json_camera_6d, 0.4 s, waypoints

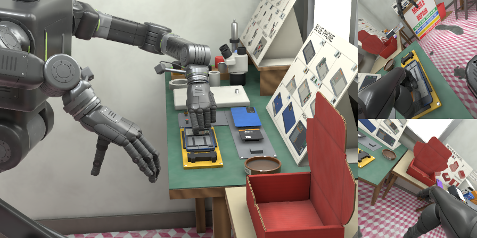R -104 100 1073, 5 94 34, 99 1 -16, 96, tips 15 -12 123, 21 106 124, 4 106 125, -13 107 122, -28 104 102. L 47 41 1530, 5 94 34, -6 -34 94, 1, tips 18 -34 104, 19 -57 105, 6 -43 73, -10 -40 65, -21 -39 59. Base. Camera 1329, -5 -94 -35
{"right": {"position": [-0.104, 0.100, 1.073], "rotation": [0.153, -0.346, 0.925, 0.987, 0.009, -0.160], "gripper": 0.096, "thumb": [0.015, -0.012, 0.123], "index": [0.021, 0.106, 0.124], "middle": [0.004, 0.106, 0.125], "ring": [-0.013, 0.107, 0.122], "little": [-0.028, 0.104, 0.102]}, "left": {"position": [0.047, 0.041, 1.530], "rotation": [-0.997, 0.067, -0.041, -0.061, -0.336, 0.940], "gripper": 0.001, "thumb": [0.018, -0.034, 0.104], "index": [0.019, -0.057, 0.105], "middle": [0.006, -0.043, 0.073], "ring": [-0.010, -0.040, 0.065], "little": [-0.021, -0.039, 0.059]}, "base": [0.000, 0.000, 0.000]}

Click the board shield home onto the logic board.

{"right": {"position": [-0.104, 0.100, 1.073], "rotation": [0.154, -0.347, 0.925, 0.987, 0.010, -0.160], "gripper": 0.096, "thumb": [0.015, -0.012, 0.123], "index": [0.021, 0.106, 0.124], "middle": [0.004, 0.106, 0.125], "ring": [-0.013, 0.107, 0.122], "little": [-0.028, 0.104, 0.102]}, "left": {"position": [0.046, 0.052, 1.534], "rotation": [-0.997, 0.063, -0.040, -0.059, -0.341, 0.938], "gripper": 0.008, "thumb": [0.017, -0.032, 0.108], "index": [0.017, -0.066, 0.110], "middle": [0.006, -0.043, 0.074], "ring": [-0.010, -0.040, 0.066], "little": [-0.021, -0.039, 0.059]}, "base": [0.000, 0.000, 0.000]}
